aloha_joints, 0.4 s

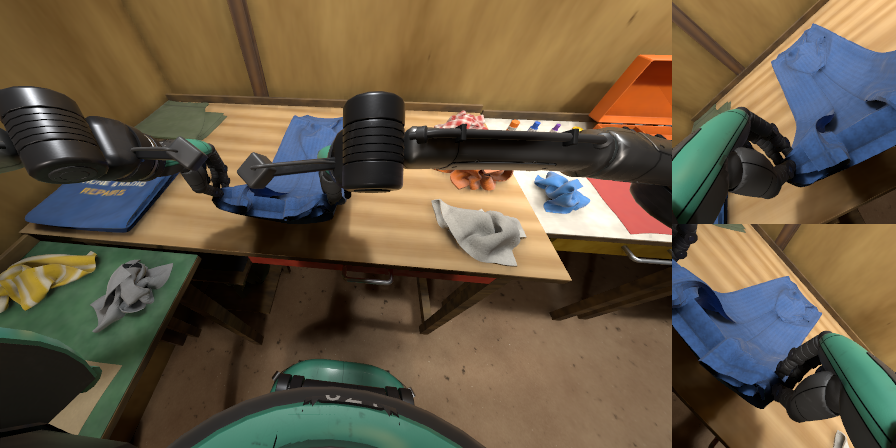R joints 94 28 -85 127 48 -89 81, 410 44 987, 9 2 -100, 95 29 9, 0, tips 18 45 122, 23 60 126, 4 59 126, -13 52 122, -28 54 109. L joints 32 98 -23 144 60 -61 61, 411 263 984, 8 0 -100, -100 1 -8, 0, tips 17 -45 122, 22 -61 126, 4 -59 125, -12 -53 122, -28 -56 109. Torso joints 239. Base. Head 6 46. Camera 135 8 1282, 59 7 -80, 10 -99 -1
[0.557, 1.710, -0.398, 2.513, 1.044, -1.061, 1.060, 0.00, 0.017, -0.045, 0.122, 0.022, -0.061, 0.126, 0.004, -0.059, 0.125, -0.012, -0.053, 0.122, -0.028, -0.056, 0.109, 1.645, 0.487, -1.475, 2.219, 0.840, -1.548, 1.413, 0.00, 0.018, 0.045, 0.122, 0.023, 0.060, 0.126, 0.004, 0.059, 0.126, -0.013, 0.052, 0.122, -0.028, 0.054, 0.109, 0.239, 0.000, 0.000, 0.000, 0.101, 0.799]

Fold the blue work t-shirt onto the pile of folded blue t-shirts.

[0.641, 1.726, -0.291, 2.496, 1.192, -1.113, 0.999, 0.00, 0.019, -0.070, 0.108, 0.019, -0.041, 0.117, 0.005, -0.049, 0.121, -0.012, -0.053, 0.122, -0.028, -0.056, 0.109, 1.723, 0.475, -1.378, 2.205, 0.916, -1.615, 1.395, 0.00, 0.019, 0.071, 0.108, 0.020, 0.040, 0.118, 0.004, 0.048, 0.121, -0.013, 0.052, 0.122, -0.028, 0.054, 0.109, 0.239, 0.000, 0.000, 0.000, 0.101, 0.799]
